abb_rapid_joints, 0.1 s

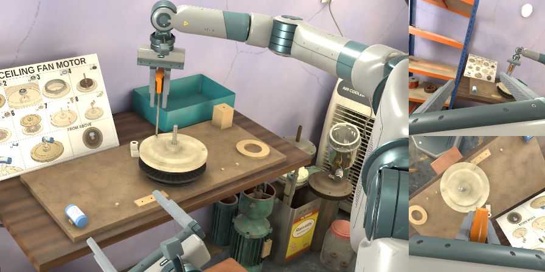R joints 81 48 -77 70 -98 94 -85, 705 -448 212, 0 0 -100, 96 28 0, 23. L joints -6 20 16 144 -114 58 4, 502 202 307, 77 -63 -8, -55 -72 43, 128. Torso joints 760. Base. Camera 190 914 920, 23 -85 -48, -95 -31 10
T_ROB_R: MoveAbsJ [81.1,48.3,-77.0,70.2,-97.8,93.8,-85.4], vmax, fine, tool0;
T_ROB_R: g_MoveTo 23.2;
T_ROB_L: MoveAbsJ [-6.3,20.2,15.8,144.1,-113.7,58.2,3.8], vmax, fine, tool0;
T_ROB_L: g_MoveTo 128.0;
Set_torso [759.6];
Set_base [0.0,0.0,0.0];

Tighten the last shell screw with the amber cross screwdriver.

T_ROB_R: MoveAbsJ [80.2,47.7,-75.6,69.3,-98.7,94.2,-50.5], vmax, fine, tool0;
T_ROB_R: g_MoveTo 9.9;
T_ROB_L: MoveAbsJ [-6.2,20.1,15.7,144.1,-113.8,58.2,3.9], vmax, fine, tool0;
